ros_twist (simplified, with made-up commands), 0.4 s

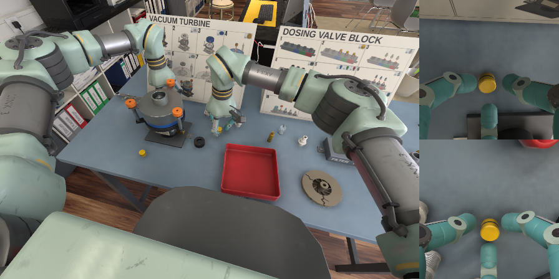R 510 89 20, 0 0 -100, -37 93 0, 30, tips 0 -23 147, 20 11 147, -20 11 147. L 580 311 34, -5 -9 -99, 54 -84 5, 31, tips 0 24 146, 20 -12 147, -20 -12 147. Base. Head 14 52. Camera 100 21 487, 59 15 -79, 25 -97 0

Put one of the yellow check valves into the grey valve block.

right_twist: {linear: {x: 0.000, y: 0.000, z: 0.000}, angular: {x: 0.00, y: 0.00, z: 0.00}}
right_gripper: {position: 0.031}
right_thumb: {thumb_x: 0.000, thumb_y: 0.000, thumb_z: 0.000}
right_index: {index_x: 0.000, index_y: 0.000, index_z: 0.000}
right_middle: {middle_x: 0.000, middle_y: 0.000, middle_z: 0.000}
left_twist: {linear: {x: 0.000, y: 0.000, z: -0.018}, angular: {x: 0.00, y: 0.00, z: 0.00}}
left_gripper: {position: 0.031}
left_thumb: {thumb_x: 0.000, thumb_y: 0.000, thumb_z: 0.000}
left_index: {index_x: 0.000, index_y: 0.000, index_z: 0.000}
left_middle: {middle_x: 0.000, middle_y: 0.000, middle_z: 0.000}
cmd_vel: {linear: {x: 0.000, y: 0.000}, angular: {z: 0.000}}
head: {pan: 0.00, tilt: 0.00}
